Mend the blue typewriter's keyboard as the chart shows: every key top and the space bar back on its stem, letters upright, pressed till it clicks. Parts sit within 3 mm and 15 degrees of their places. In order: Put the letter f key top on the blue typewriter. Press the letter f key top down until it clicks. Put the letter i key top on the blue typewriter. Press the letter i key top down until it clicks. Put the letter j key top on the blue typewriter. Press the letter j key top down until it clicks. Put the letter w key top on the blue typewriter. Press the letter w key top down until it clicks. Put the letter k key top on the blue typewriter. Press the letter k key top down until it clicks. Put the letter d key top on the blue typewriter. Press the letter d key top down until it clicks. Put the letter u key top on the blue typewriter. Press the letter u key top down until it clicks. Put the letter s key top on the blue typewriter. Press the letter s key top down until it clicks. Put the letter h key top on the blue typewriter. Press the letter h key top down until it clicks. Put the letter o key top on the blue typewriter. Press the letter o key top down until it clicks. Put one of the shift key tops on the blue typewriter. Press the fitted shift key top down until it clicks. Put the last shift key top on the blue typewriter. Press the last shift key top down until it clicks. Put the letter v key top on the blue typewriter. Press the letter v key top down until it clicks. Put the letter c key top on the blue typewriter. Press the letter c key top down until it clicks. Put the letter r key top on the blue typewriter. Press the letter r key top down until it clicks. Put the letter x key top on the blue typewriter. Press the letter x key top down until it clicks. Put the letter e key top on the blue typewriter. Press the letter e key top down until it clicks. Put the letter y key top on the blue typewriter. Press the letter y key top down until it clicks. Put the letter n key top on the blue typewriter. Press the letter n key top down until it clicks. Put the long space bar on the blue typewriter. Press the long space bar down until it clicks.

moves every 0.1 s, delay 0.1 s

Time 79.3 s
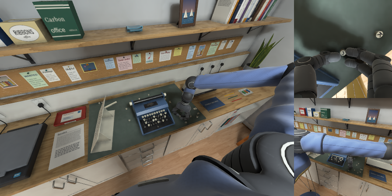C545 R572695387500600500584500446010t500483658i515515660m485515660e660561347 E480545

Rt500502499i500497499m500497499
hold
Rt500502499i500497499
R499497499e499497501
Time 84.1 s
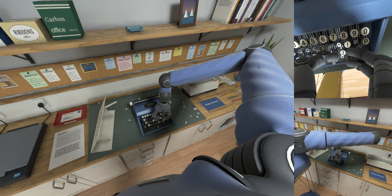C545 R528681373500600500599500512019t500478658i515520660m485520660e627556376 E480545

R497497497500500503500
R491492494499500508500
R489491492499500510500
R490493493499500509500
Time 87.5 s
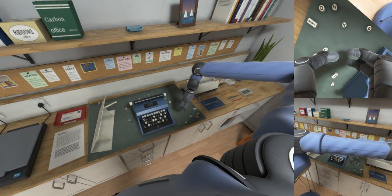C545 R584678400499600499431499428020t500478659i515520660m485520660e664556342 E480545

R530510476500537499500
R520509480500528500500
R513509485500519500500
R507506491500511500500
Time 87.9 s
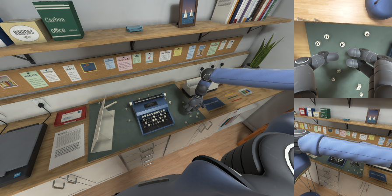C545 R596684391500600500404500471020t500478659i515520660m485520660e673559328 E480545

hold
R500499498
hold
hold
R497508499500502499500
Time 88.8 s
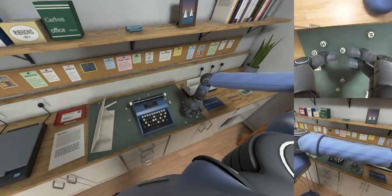C545 R596693390500600499403500478020t500478659i515520660m485520660e672560330 E480545

R499507498501500500500
hold
R499500499
hold
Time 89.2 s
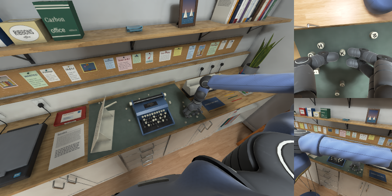C545 R596695390500600500403500478020t500478659i515520660m485520660e672561331 E480545

hold
R500498499t500504500i500496500m500496500
Rt500505500i500495500
R500497499m500496500
Rt500504500i500496500m500496500
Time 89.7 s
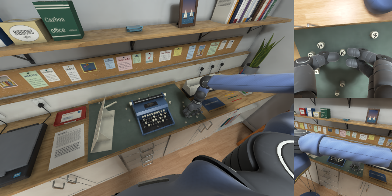C545 R596695390500600500403500478014t500481658i515518660m485517660e672561330 E480545

Rt500499500i500499500m500499500
Rt500501498i500498499m500498499
Rt500499500i500499500m500500501
Rt500502499i500498499m500499499
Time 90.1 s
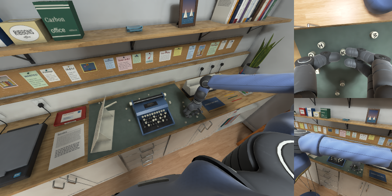C545 R596695390500600500403500478009t500483658i515514660m485514659e672561330 E480545

Rt500502500m500498500
Rt500503499i500498499
R500495498
R500491498i500497499
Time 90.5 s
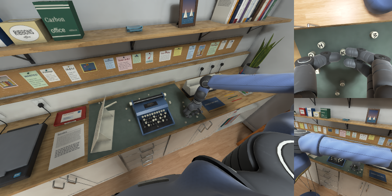C545 R596694390500600500403500478007t500484658i515515660m485513659e672561330 E480545

R499485499m500499500
R499481499
R499481499
R499484498t500503499i500496499
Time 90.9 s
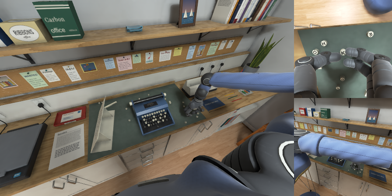C545 R596689390500600500403500478007t500484658i515515660m485512659e673560329 E480545

R500490499
hold
hold
hold
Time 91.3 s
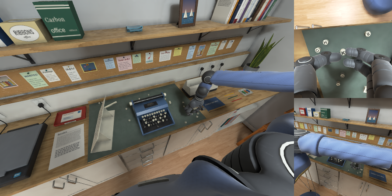C545 R596686390500600500403500478006t500484658i515515661m485512659e673559328 E480545

R490496496500488500500t500502499
R480493494500475500500e495496511
R470490492500462500500t500501500
R464489492500453500500
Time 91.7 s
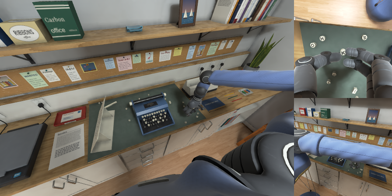C545 R589684389500600500415500448007t500484658i515515661m485512659e671558332 E480545

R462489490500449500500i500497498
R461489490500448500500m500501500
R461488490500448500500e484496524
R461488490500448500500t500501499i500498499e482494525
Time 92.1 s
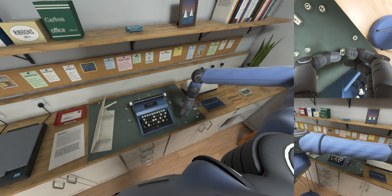C545 R574680385500600500473500404007t500484659i515514660m485512659e664558342 E480545

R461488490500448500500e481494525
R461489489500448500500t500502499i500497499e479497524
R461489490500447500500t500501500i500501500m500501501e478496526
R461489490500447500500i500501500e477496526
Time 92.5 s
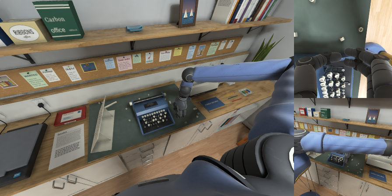C545 R558675381500600501547500411005t500485658i515512660m485513659e655555353 E480545

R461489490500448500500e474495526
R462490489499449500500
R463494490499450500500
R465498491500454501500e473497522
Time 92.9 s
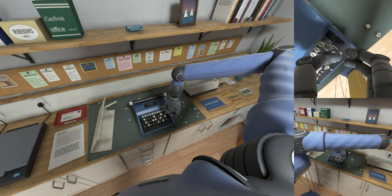C545 R542672377501600500594499467006t500485659i515513660m485513660e642553365 E480545

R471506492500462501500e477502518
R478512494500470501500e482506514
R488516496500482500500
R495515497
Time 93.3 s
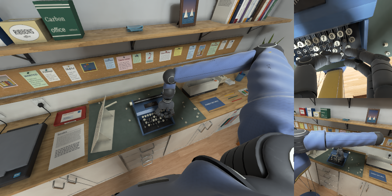C545 R533677375501600500599499511006t500485659i515513660m485513660e633555372 E480545

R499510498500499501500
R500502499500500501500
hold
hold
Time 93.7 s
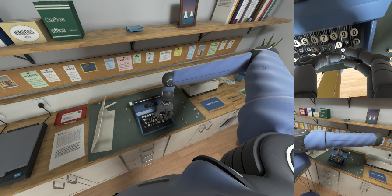C545 R533680375500600500599500513006t500485659i515513660m485513660e632557372 E480545

hold
R504490499t500496500i500504500m500504500
R512483500500499500500t500487501i500513500m500513500
R529485502500498500500t500483500i500517500m500517500
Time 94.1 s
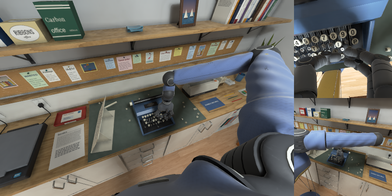C545 R535677375500600500599500513013t500481659i515517660m485517660e636555370 E480545

R544495504500498500500
R554504506500497500500e547503459
R558510507500497500500e545502456
R556516507500497500500
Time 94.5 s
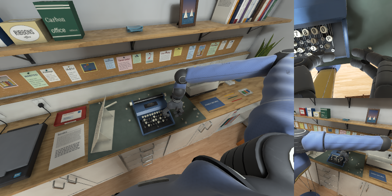C545 R553677378499600500599501517040t500468658i515530660m485530660e649555359 E480545

R552521505501497499500
R542523504501498499500
R533521503501498499500
R523516503
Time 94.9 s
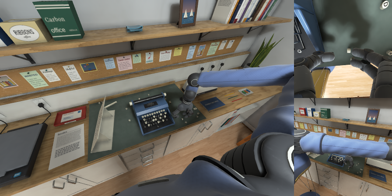C545 R574687381500600500598500521041t500468659i515531660m485531660e664558342 E480545

R516510501
R507504500500500500500
hold
hold
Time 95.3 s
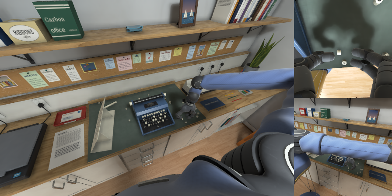C545 R578690381500600500598500521041t500468659i515531660m485531660e666559339 E480545

R500504498501499500500
R501509499
R501509499500499500500
R501504500
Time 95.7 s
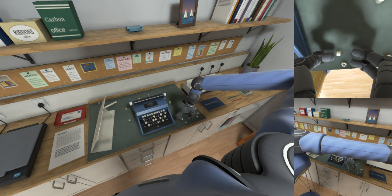C545 R579693381500600500597500522041t500468659i515531660m485531660e666560339 E480545

R503501500
R506499500
R507498500
R506498500
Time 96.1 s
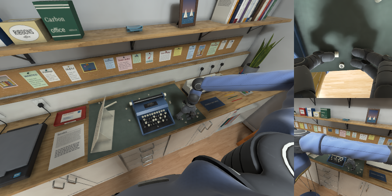C545 R581694382500600500597500522041t500468659i515531660m485531660e667560338 E480545

R504499500
R502498500
R500494499
R499489499
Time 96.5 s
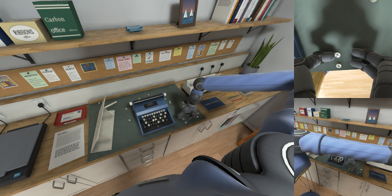C545 R583694382500600500597500522041t500468659i515531660m485531660e668560337 E480545

R495483498
R492480497
R494485497
hold
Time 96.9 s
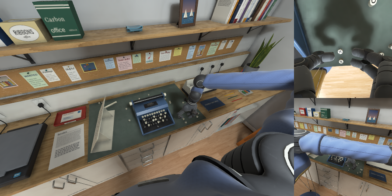C545 R581687382500600500597500523041t500468659i515531660m485531660e668559336 E480545

hold
hold
R499494497500508500500t500507500i500492500m500491500
R499489494500517500500i500489500m500489500e503496496
R499490490500531500500i500494500m500495500e505496493
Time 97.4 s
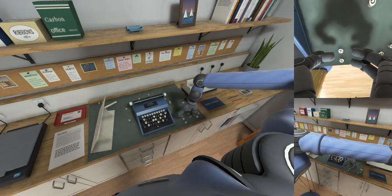C545 R580686381500600500599500515035t500470659i515528660m485527660e669558335 E480545

R499494488500542499500t500503500i500495500m500495500e505499494
R500497486500547499500e505502493
R499497486500546500500t500502500e505502492
R500497487500543500500t500503500e505501492
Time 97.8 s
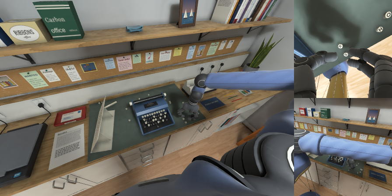C545 R581684376500600500590500457024t500475659i515521660m485521660e671558333 E480545

R499497488500538500500t500499500
R499500491499529500500t500501499i500497499m500498499
R500503493499521500500i500499500m500499500
R500502496500511500500t500503499i500499499m500498499
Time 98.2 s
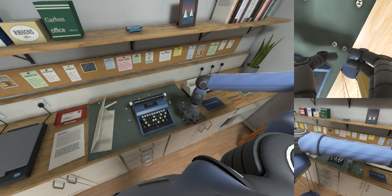C545 R581684373500600500559500419021t500476658i515520660m485519660e671559332 E480545

Rt500502500i500501500m500501500
hold
Rt500501501i500501501
R499499499
R499506498500501500500
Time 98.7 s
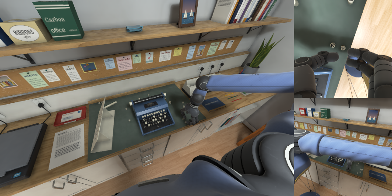C545 R581685372500600500554500416019t500478658i515520660m485520660e671559331 E480545

R499515498
R499520498
R499518499
R499514498
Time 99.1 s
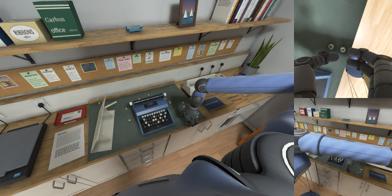C545 R581691372500600500553500415019t500479659i515520660m485520660e670561333 E480545

R499508498
R499503499
hold
R500499499
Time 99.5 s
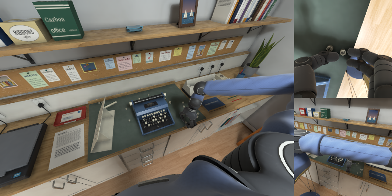C545 R580695372500600500553500415019t500479659i515520660m485520660e669561334 E480545

hold
Rt500503500i500497500m500498500
Rt500505500i500495500m500495500
Rt500505500i500495500
Rt500504500i500495500m500495500
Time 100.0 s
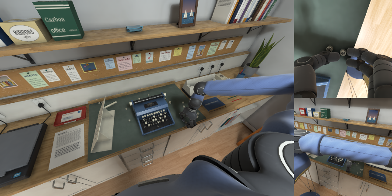C545 R581695372500600500553500415012t500483659i515517660m485517660e670561334 E480545

Rt500500499i500499499m500499499
Rt500499500i500498500m500499500
Rt500500499
Rt500502499i500497499m500498500
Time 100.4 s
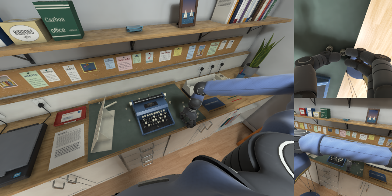C545 R581695372500600500553500415009t500483658i515514660m485515660e670561334 E480545

Rt500501500i500499500m500499500
R499496499t500501500
R499492499t500502499i500497499m500499499
R499486498
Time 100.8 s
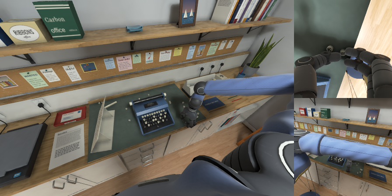C545 R581694372500600500553500415008t500484658i515514660m485514660e670561334 E480545

R499482498t500503499
R499481499m500499500
R499483499
R500489499i500496498m500499500
